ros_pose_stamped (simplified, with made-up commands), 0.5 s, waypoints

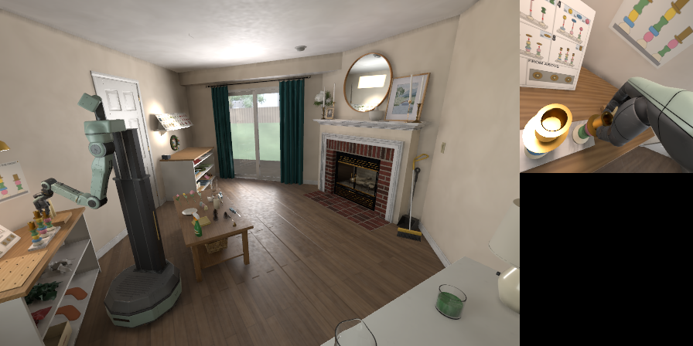R 146 -570 169, -2 -1 -100, -8 -100 1, 14, tips 18 32 149, 21 77 149, 8 53 84, -14 50 75. Base. Camera 1353 1292 853, -94 -16 -29, -15 99 -4
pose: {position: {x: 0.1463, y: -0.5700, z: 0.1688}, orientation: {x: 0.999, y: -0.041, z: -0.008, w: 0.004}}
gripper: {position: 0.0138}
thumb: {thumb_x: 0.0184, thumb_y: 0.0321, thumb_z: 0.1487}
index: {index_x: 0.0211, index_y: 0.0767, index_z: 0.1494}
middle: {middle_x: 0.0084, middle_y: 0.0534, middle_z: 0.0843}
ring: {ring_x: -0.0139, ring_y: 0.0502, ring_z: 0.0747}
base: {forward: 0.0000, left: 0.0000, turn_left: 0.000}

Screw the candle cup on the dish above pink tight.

pose: {position: {x: 0.1471, y: -0.5695, z: 0.1693}, orientation: {x: 0.999, y: -0.041, z: -0.008, w: 0.003}}
gripper: {position: 0.0139}
thumb: {thumb_x: 0.0034, thumb_y: 0.0341, thumb_z: 0.1483}
index: {index_x: 0.0360, index_y: 0.0767, index_z: 0.1495}
middle: {middle_x: 0.0084, middle_y: 0.0534, middle_z: 0.0839}
ring: {ring_x: -0.0139, ring_y: 0.0502, ring_z: 0.0744}
base: {forward: 0.0000, left: 0.0001, turn_left: 0.000}
